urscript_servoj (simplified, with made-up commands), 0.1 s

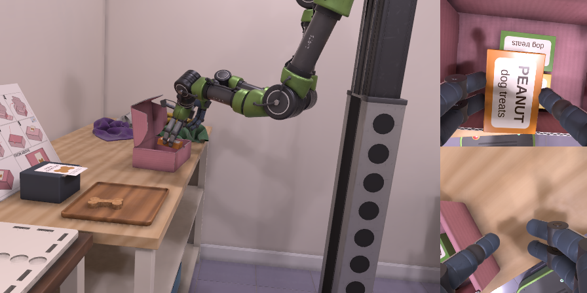R joints 26 -5 106 53 -76 91, 519 -307 113, 41 4 -91, -52 -81 -27, 26, tips 0 -22 146, 12 21 147, -12 21 147. L joints -28 13 86 34 -69 101, 550 -82 94, 31 -5 -95, -12 -99 2, 47, tips 0 32 145, 12 -32 147, -12 -32 146. Torso joints 747. Base. Camera 312 1355 414, 4 -97 -22, -100 -6 8
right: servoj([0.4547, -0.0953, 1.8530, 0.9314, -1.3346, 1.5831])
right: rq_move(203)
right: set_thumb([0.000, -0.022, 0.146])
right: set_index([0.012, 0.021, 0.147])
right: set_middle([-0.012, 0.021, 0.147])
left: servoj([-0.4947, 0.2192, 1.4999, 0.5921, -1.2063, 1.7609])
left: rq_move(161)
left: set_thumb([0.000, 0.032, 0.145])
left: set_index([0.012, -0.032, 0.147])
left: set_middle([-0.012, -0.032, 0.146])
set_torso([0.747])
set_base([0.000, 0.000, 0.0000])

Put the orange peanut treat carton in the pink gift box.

right: servoj([0.4549, -0.0953, 1.8529, 0.9323, -1.3350, 1.5829])
right: rq_move(204)
right: set_middle([-0.012, 0.020, 0.147])
left: servoj([-0.4763, 0.3693, 1.1982, 0.6888, -1.1829, 1.7132])
left: rq_move(190)
left: set_thumb([0.000, 0.019, 0.142])
left: set_index([0.012, -0.021, 0.145])
left: set_middle([-0.012, -0.022, 0.144])
set_base([0.000, 0.000, 0.0002])
